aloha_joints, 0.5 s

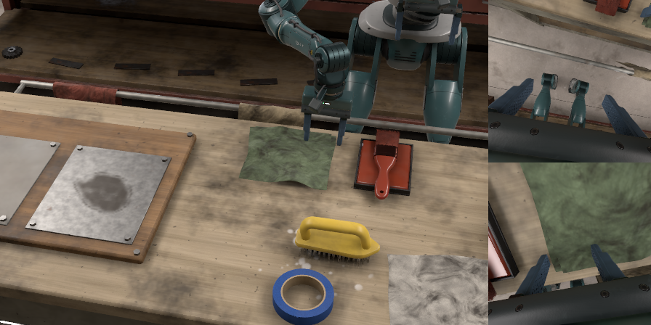R joints 76 23 -66 65 66 -98 36, 601 -176 874, 9 -3 -100, 1 -100 4, 66. L joints 112 18 -86 92 -68 99 -104, 416 25 1058, 0 0 -100, 0 -100 0, 110. Torso joints 318. Camera 1872 -55 1902, -73 -18 -66, -22 98 -2
[1.962, 0.316, -1.507, 1.602, -1.190, 1.736, -1.809, 1.00, 1.333, 0.400, -1.154, 1.126, 1.149, -1.710, 0.626, 0.60, 0.318]

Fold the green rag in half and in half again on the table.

[1.961, 0.313, -1.508, 1.598, -1.190, 1.737, -1.811, 1.00, 1.322, 0.425, -1.152, 1.134, 1.145, -1.700, 0.609, 0.38, 0.317]
